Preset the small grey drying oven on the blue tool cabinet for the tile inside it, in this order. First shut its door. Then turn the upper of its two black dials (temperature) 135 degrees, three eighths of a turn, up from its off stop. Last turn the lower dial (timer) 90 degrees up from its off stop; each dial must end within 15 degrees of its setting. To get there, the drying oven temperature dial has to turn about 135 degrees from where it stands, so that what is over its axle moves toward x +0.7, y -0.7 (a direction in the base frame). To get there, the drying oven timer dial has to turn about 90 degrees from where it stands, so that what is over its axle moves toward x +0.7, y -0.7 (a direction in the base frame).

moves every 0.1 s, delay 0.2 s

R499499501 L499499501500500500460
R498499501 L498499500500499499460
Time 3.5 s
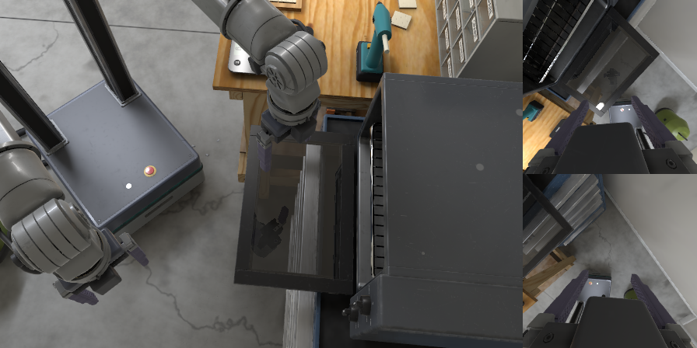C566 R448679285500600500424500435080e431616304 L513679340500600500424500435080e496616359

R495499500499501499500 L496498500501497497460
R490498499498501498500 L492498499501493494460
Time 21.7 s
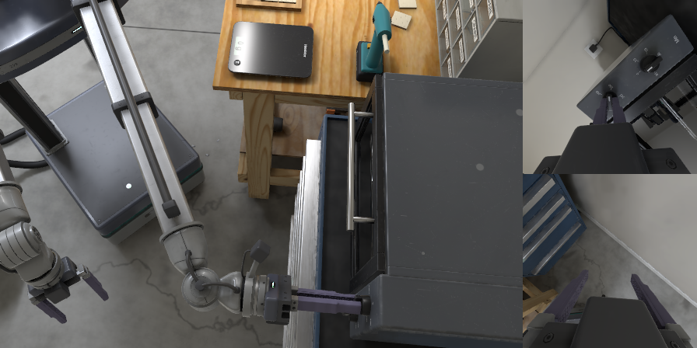C566 R412747283517594471414500450080e388688323 L541688277600500491506575566009e469688306

hold
hold
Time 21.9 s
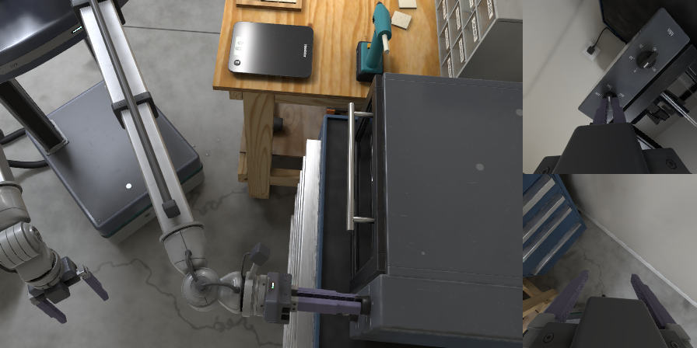C566 R412747283517594471414500450080e388688323 L541688277600500491506571570009e469688306

L499499501500500500525
hold
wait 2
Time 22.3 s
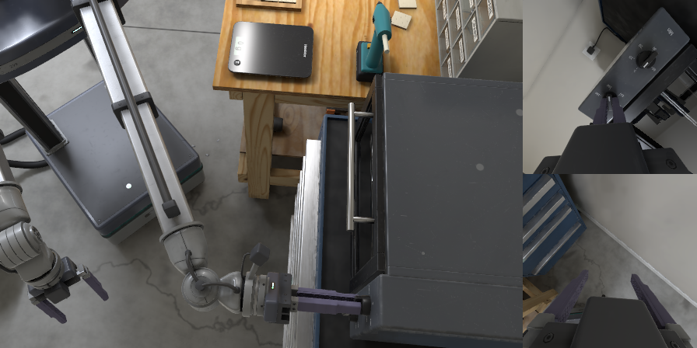C566 R412747283517594471414500450080e388688323 L541688277600500491506571571009e469688306

hold
hold
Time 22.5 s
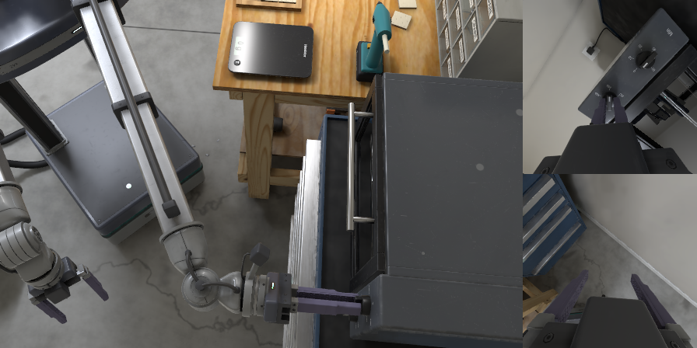C566 R412747282517594471414500450080e388688323 L541688277600500491506571570022e469688306

hold
L500499501
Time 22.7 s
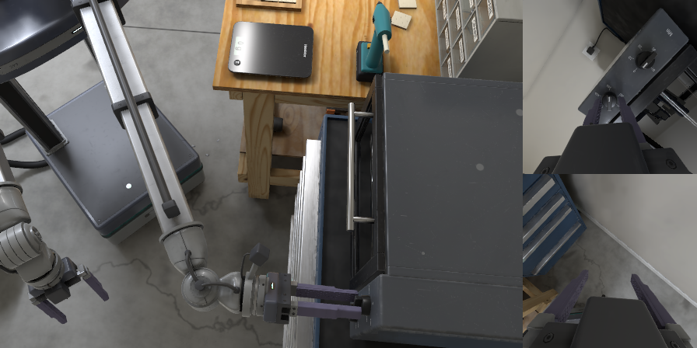C566 R412747282517594471414500450080e388688323 L541688277600500491506571570034e469688306

L495499502
L486499503
L479498503
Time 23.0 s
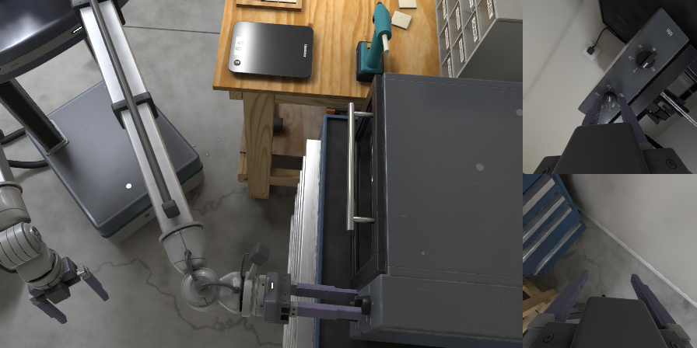C566 R412747282517594471414500450080e388688323 L541688277600500491506571570034e468688306

L476498503
L481498502493500500500
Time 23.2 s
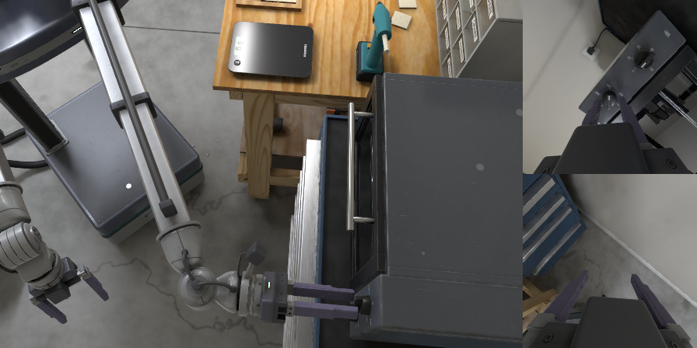C566 R412747282517594471414500450080e388688323 L539688278600500491506571570034e467688307

L491499502481500502500
L499499501468500503500
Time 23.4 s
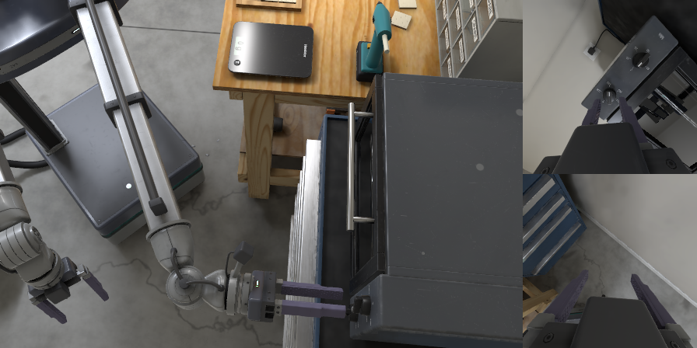C566 R412747282517594471414500450080e388688323 L534688278600500491506571570034e462688307

L500499501457500504500
L500498501450500504500
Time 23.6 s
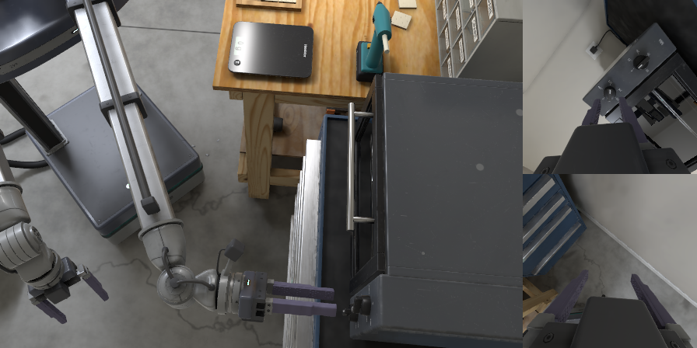C566 R412747283517594471414500450080e388688323 L532688278600500491505582557034e460688307

L500498501447500505500
L500499501447500505500
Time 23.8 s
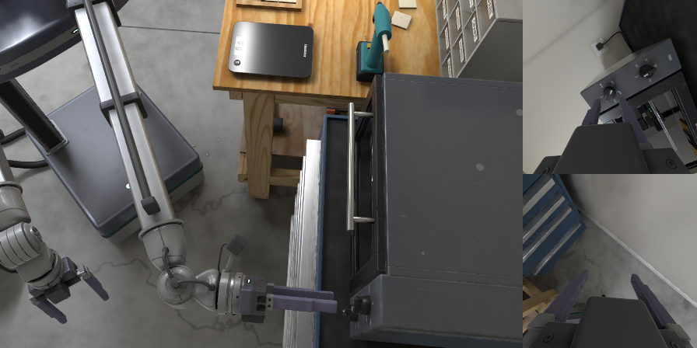C566 R412747282517594471414500450080e388688323 L532688278600500491503593536034e460688307

L500499501447500505500
L500499501447500505500
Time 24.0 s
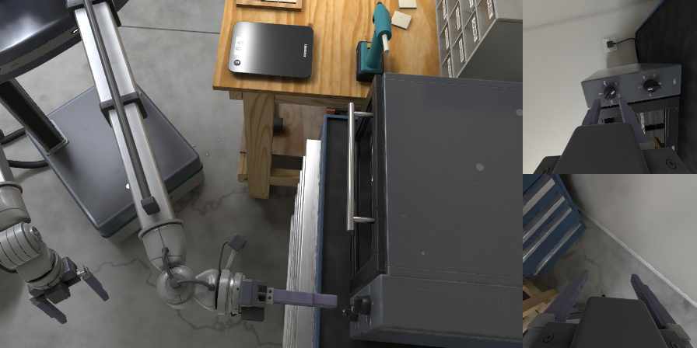C566 R412747282517594471414500450080e388688323 L532688278600500491499599490034e460688307

L500498501447500505500
L500498501447500505500
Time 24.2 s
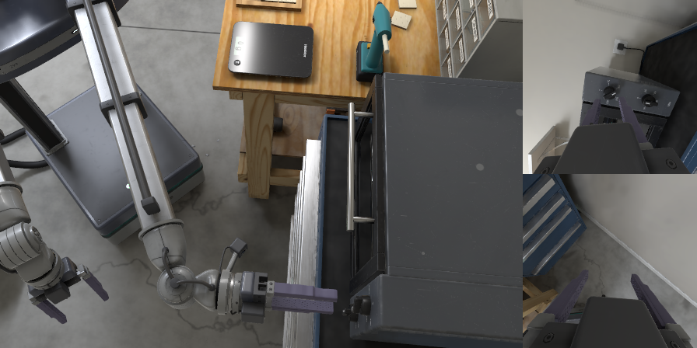C566 R412747282517594471414500450080e388688323 L532688278600500491496588453034e460688307

L500499502448500505500
L500499502453500504500
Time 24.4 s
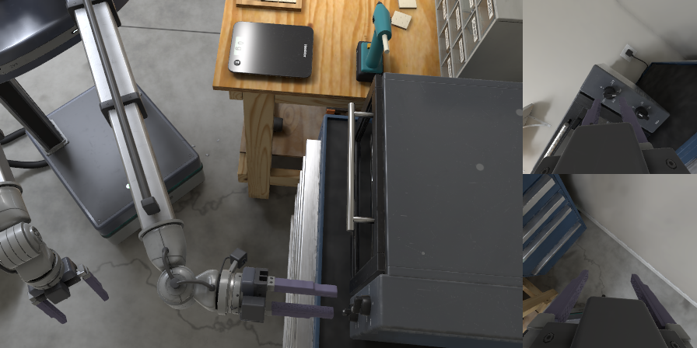C566 R412747282517594471414500450080e388688323 L532688278600500491494571430034e460688307

L500498501459500503500
L499498501472500502500
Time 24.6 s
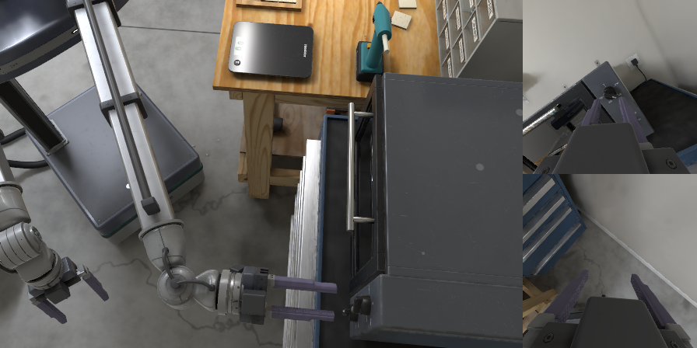C566 R412747282517594471414500450080e388688323 L532688278600500491492541409034e460688307

L499499501487500501500
hold
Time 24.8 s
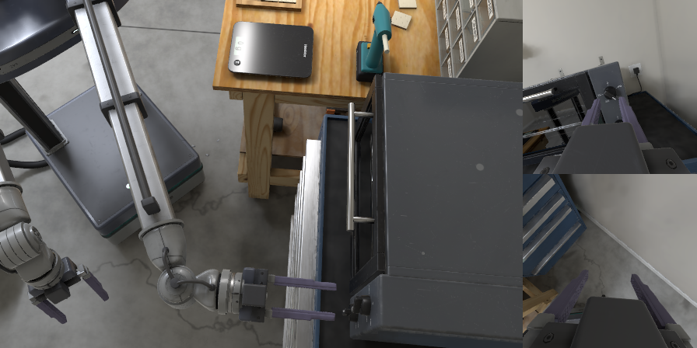C566 R412747282517594471414500450080e388688323 L532688278600500491491506401034e460688307

hold
L500499501
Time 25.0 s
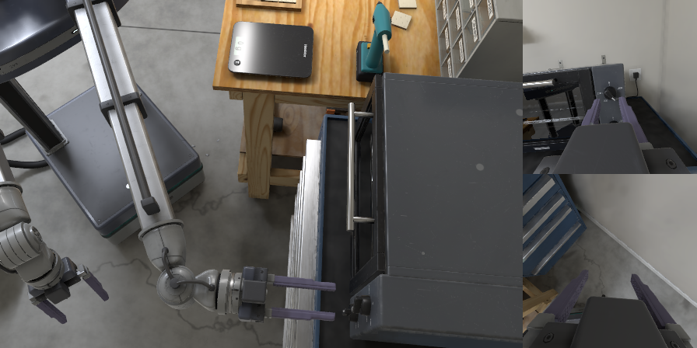C566 R412747282517594471414500450080e388688323 L532688278600500491491500400034e460688307

R500503501e500505501 L500503501e500505500
R500510501e500512501 L500510501e500512500
R500519501e501519500 L500519501e500519500
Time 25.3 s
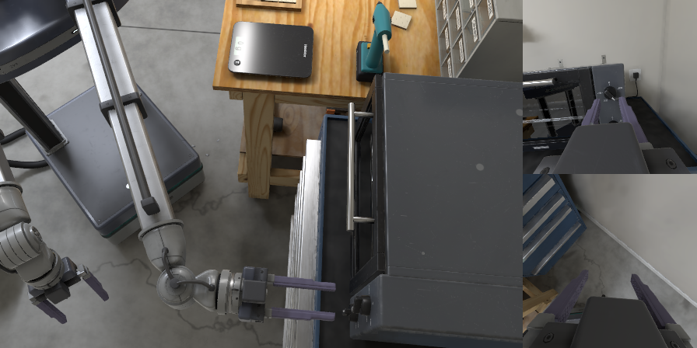C566 R412747282517594471414500450080e388688323 L532688278600500491491500400034e460688307

R500525501e501523498 L500525501e500523500
R500528501e502524497 L500528501e500524500
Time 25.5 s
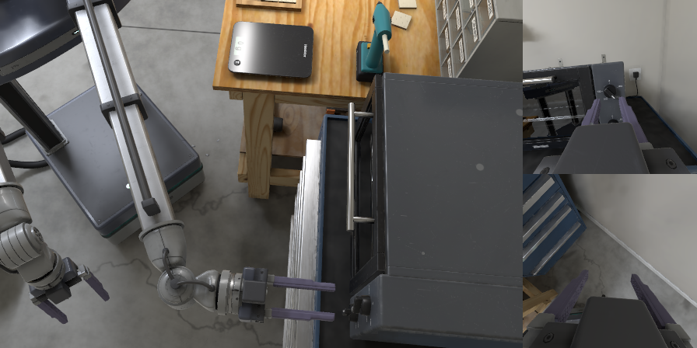C566 R412749283517594471414500450080e388690323 L532690278600500491491500400034e460690307

R500528500e502523497 L500528501e500523500
R500527500e501523499 L500525501e500523500
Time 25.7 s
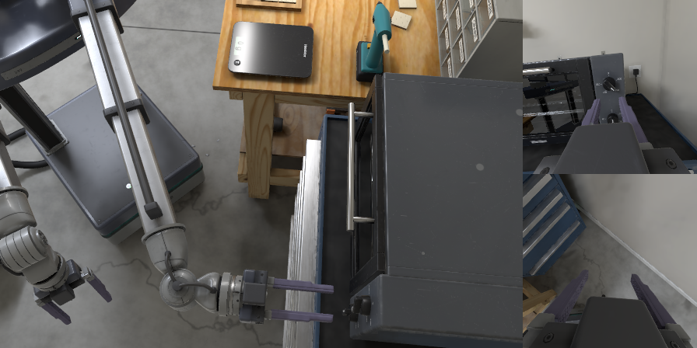C566 R412754283517594471413500450080e389694323 L532695278600500491491500400034e460694307

R499526501e500523500 L500523501e500523500
R499526501e500523500 L500523501e500523500
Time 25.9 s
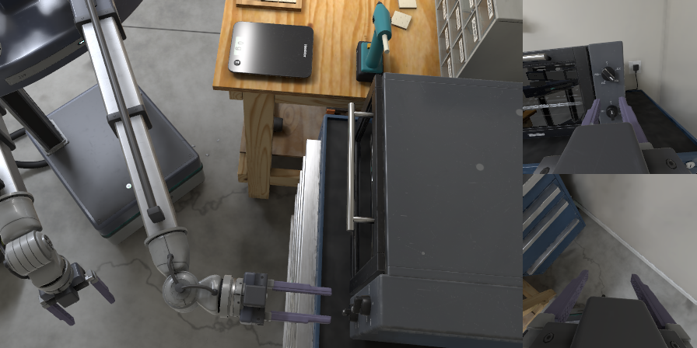C566 R412759282517595472414500450080e389700322 L532701278600501491491500400034e460700307

R500524501e500523501 L500521501e500523500
R500518501e499520503 L500515501e500520500
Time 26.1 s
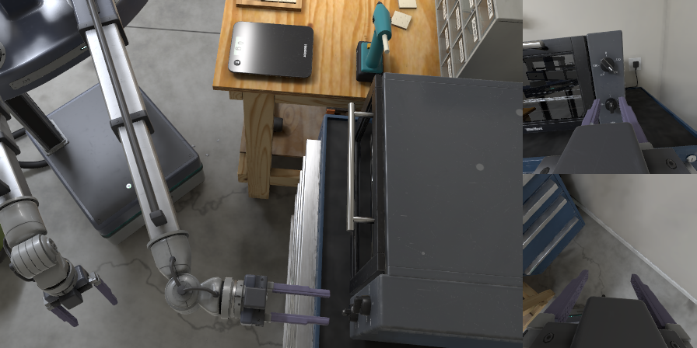C566 R412764282517595472414500450080e389705322 L532706278600501491491500400034e460705307

L500507501
hold
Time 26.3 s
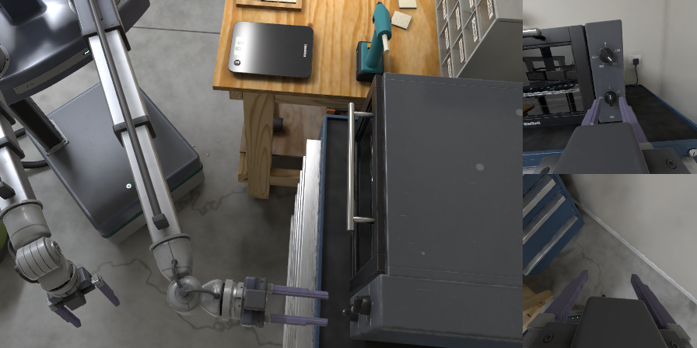C566 R412770282517594471414500450080e389712323 L532711278600500491491500400034e461712307

hold
hold
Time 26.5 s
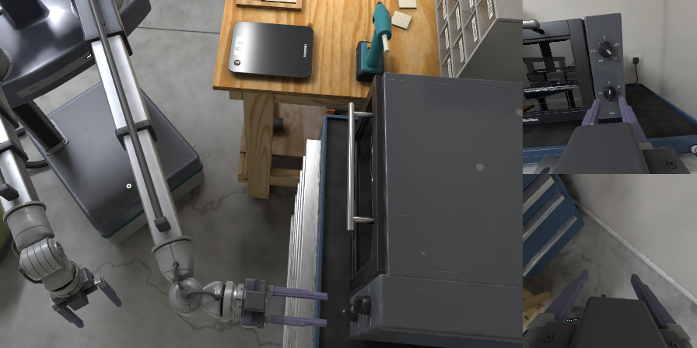C566 R412772283517594471414500450080e388712323 L532713278600500491491500400034e461712307

hold
L506499501
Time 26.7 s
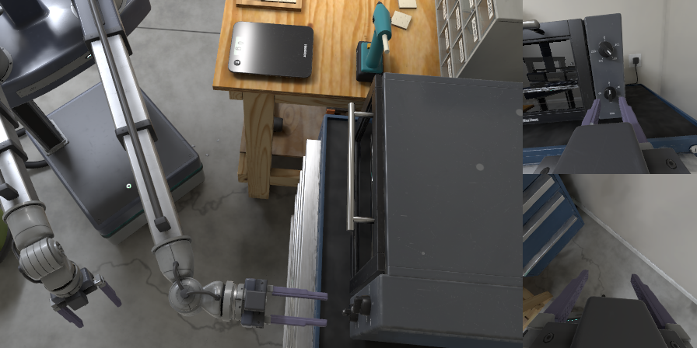C566 R412771283517594471414500450080e388712323 L532712278600500491491500400034e461712307

L513499500
L517499500
L517499499
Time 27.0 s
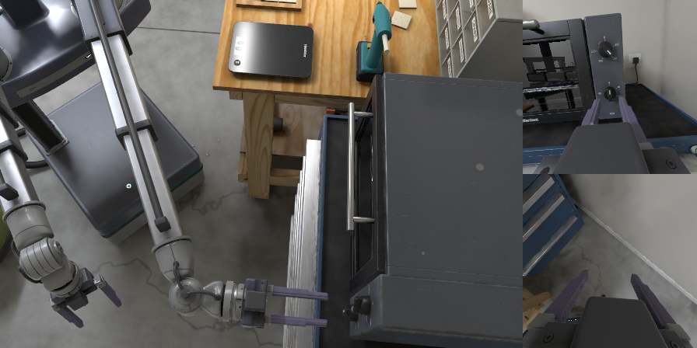C566 R412771283517594471414500450080e388712323 L533712278600500491491500400034e461712307

L514499500
L511499500
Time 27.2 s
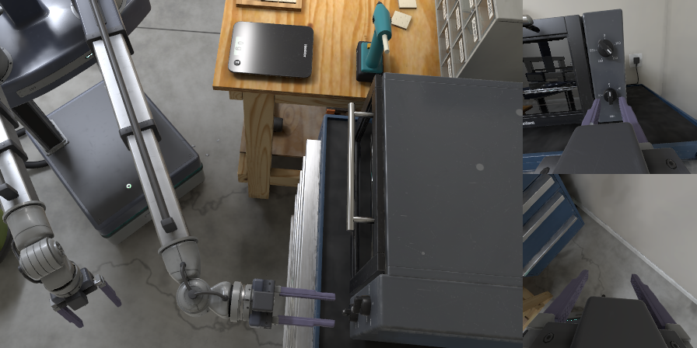C566 R412771283517594471414500450080e388712323 L536712278600500492492500400034e464712307

L506499501
L503499501
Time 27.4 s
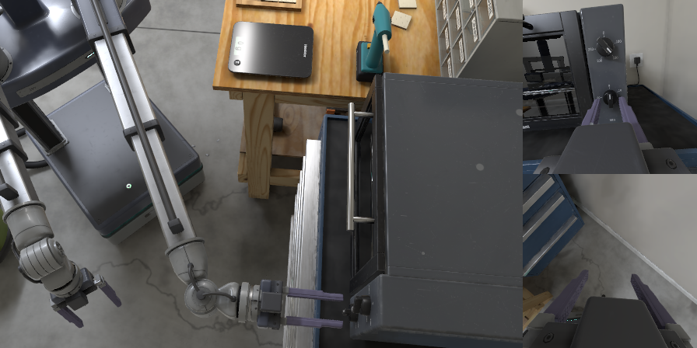C566 R412771283517594471414500450080e388712323 L540713278600500491491500400034e468712306

hold
L500499501500500500466
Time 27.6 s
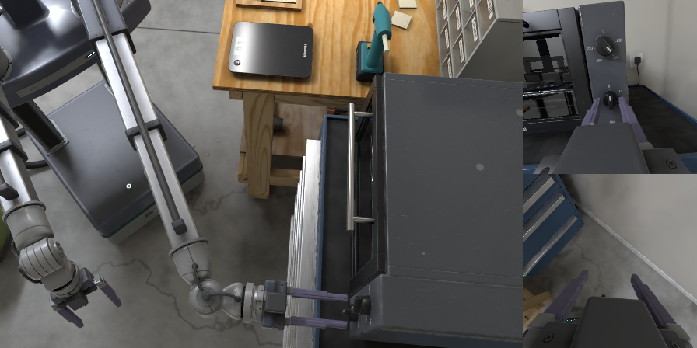C566 R412771283517594471414500450080e388712323 L541713278600500492492500400034e469712306

hold
hold
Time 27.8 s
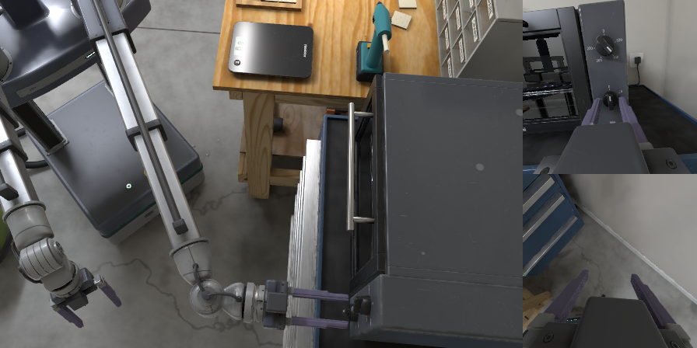C566 R412771283517594471414500450080e388712323 L541713278600500491491500400034e469712306

hold
hold
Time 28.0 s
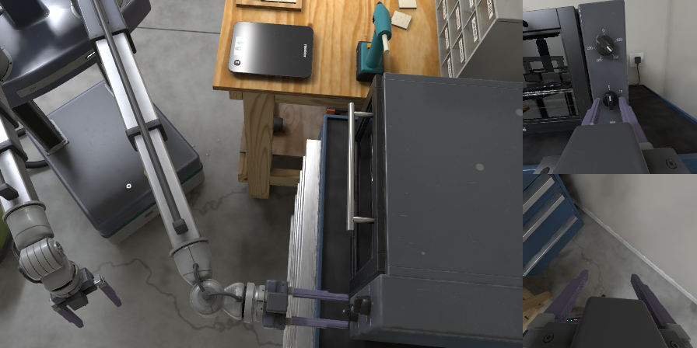C566 R412771283517594471414500450080e388712323 L541713278600500491491500400031e469712306

hold
hold
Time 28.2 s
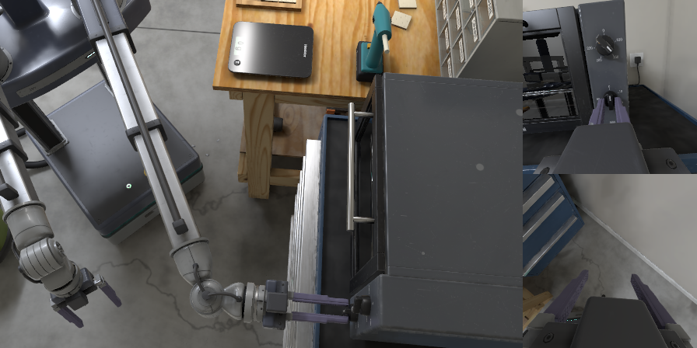C566 R412771283517594471414500450080e388712323 L541713278600500491491500400013e469712306

hold
hold
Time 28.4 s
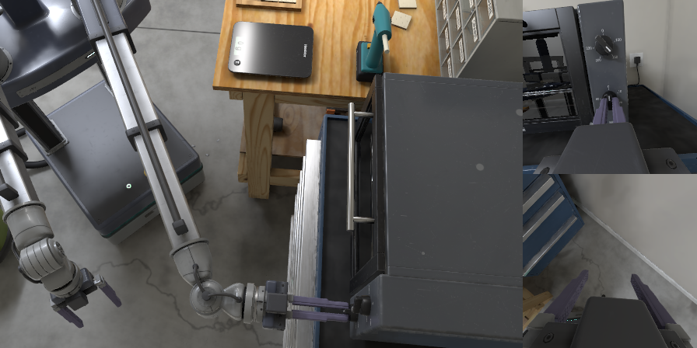C566 R412771283517594471414500450080e388712323 L541713277600500491491500400009e469712306

hold
L500498502510500499500
L500498502521500498500
L500498502531500497500
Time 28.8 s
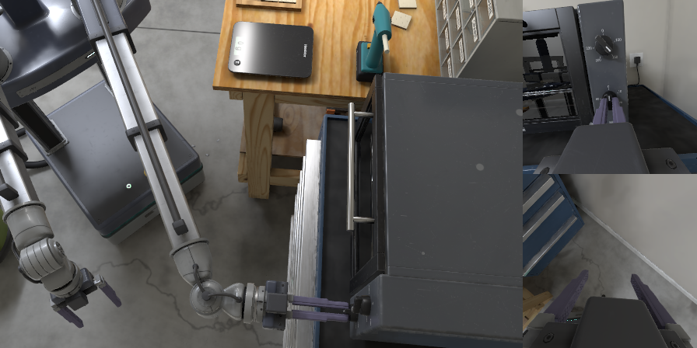C566 R412771283517594471414500450080e388712323 L541713277600500491491502400009e469712306

L500498502538500496500
L500498502542500496500
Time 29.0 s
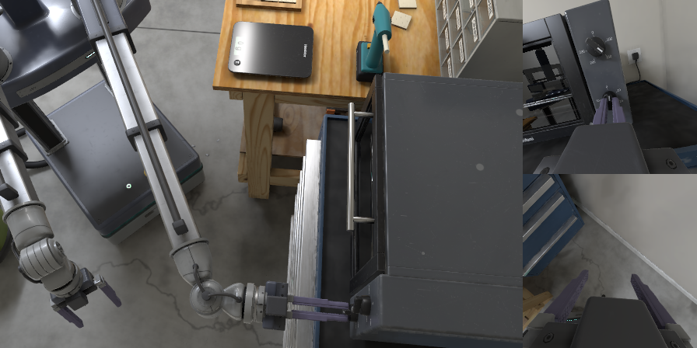C566 R412771283517594471414500450080e388712323 L541713277600500491492526404009e469712306

L500498502542500496500
L500498502542500496500
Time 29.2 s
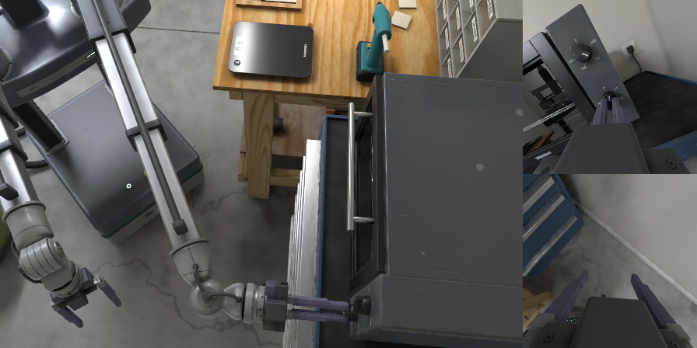C566 R412771283517594471414500450080e388712323 L541713277600500491493553415009e469712306

L500498502542500496500
L500498501543500496500
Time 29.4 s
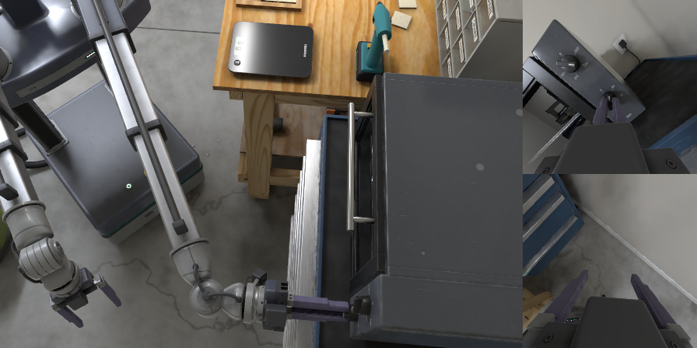C566 R412771283517594471414500450080e388712323 L541713277600500492494575434009e469712306

L500499501542500496500
L500499501536500497500
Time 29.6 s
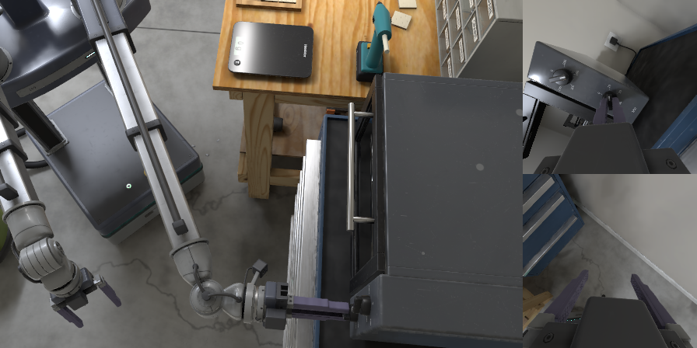C566 R412771283517594471414500450080e388712323 L541713277600500492496588453009e469712306

L500499501528501497500
L500499501516501498500
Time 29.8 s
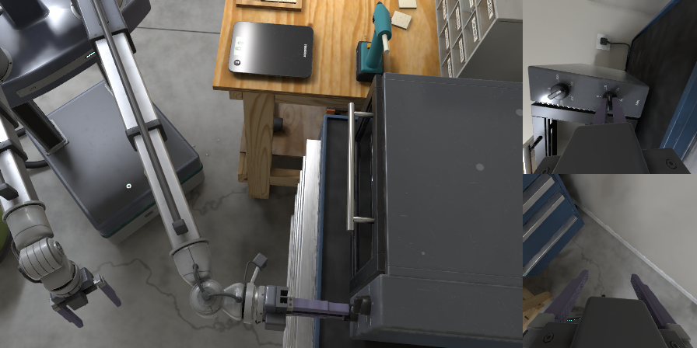C566 R412771283517594471414500450080e388712323 L541712277600500492498598480009e469712306

hold
hold
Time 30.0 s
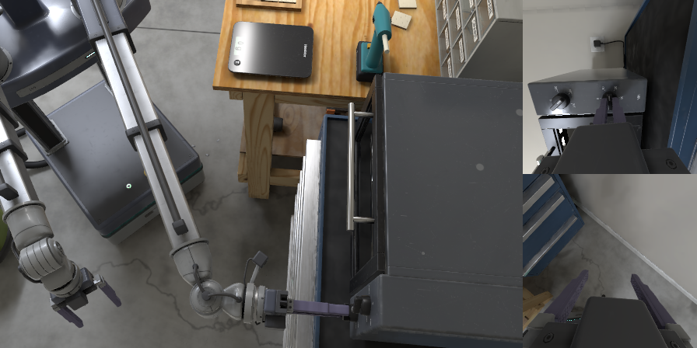C566 R412771283517594471414500450080e388712323 L541712277600500492500600498009e469712306

hold
L500499501500500500525
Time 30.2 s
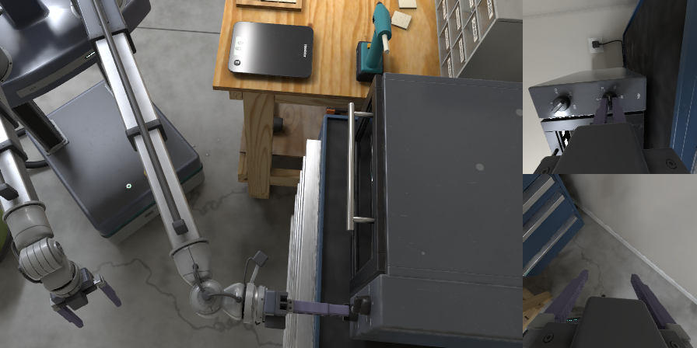C566 R412771283517594471414500450080e388712323 L541712277600500492500600500009e469712306

hold
hold
hold
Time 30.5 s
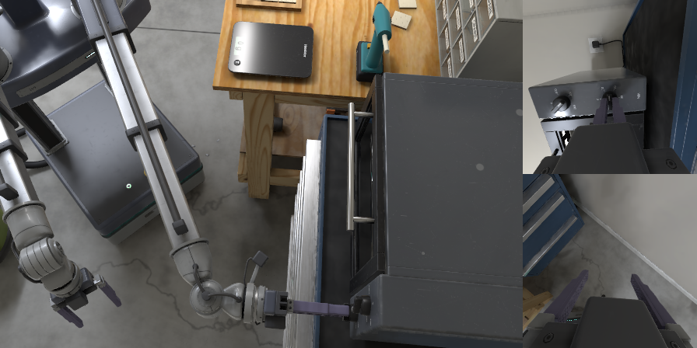C566 R412771283517594471414500450080e388712323 L541712277600500492500600500010e469712306

hold
hold
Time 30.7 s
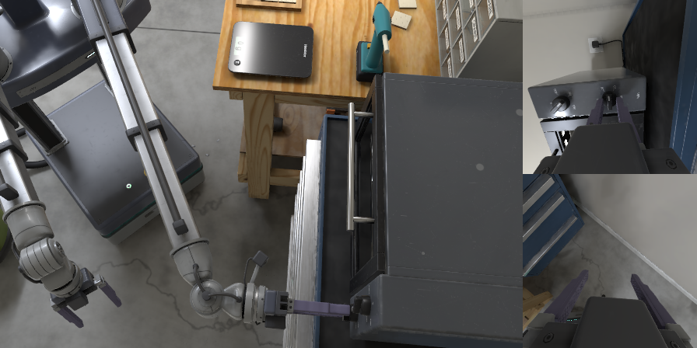C566 R412771283517594471414500450080e388712323 L541713277600500492500600500028e469712306

L496499501
L491499501
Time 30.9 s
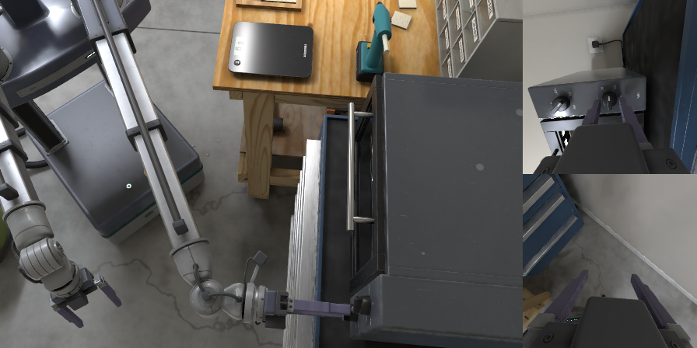C566 R412771283517594471414500450080e388712323 L541713277600500492500600500034e469712306

L481498502500500500540
L470498503500500500540
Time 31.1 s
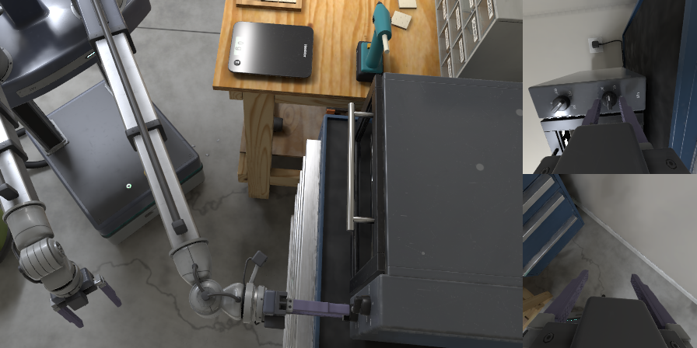C566 R412771283517594471414500450080e388712323 L540713277600500492500600500034e468712306

L462498504500500500540
L460498505499500500540
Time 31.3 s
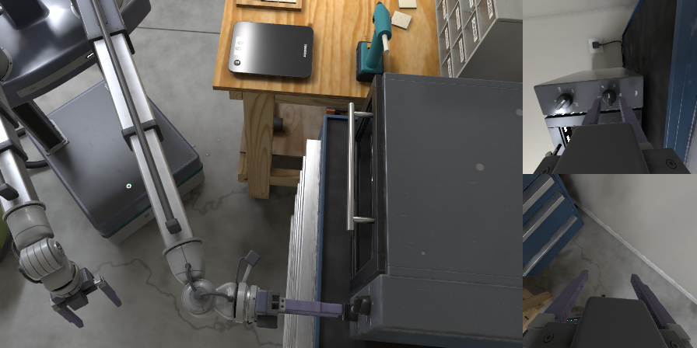C566 R412771283517594471413500450080e388712323 L534713278600500492500600501034e462712307

L465499505499500500540
L475499504500500500534
